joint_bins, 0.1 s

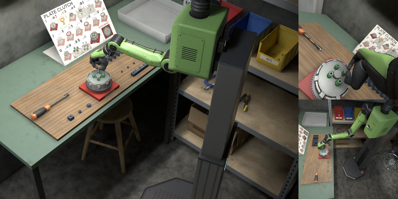R joints 15 5 83 -62 9, 574 -207 968, 0 0 -100, 99 -15 0, 0, tips 16 35 107, 19 54 109, 7 45 70, -10 42 62. Torso joints 928. Base. Camera -224 1238 2317, 24 -68 -69, -93 -37 4

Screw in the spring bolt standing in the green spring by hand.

128 128 128 128 128 5 128 128 128 128 130 128 128 128 128 128 128 128 128 128 128 128
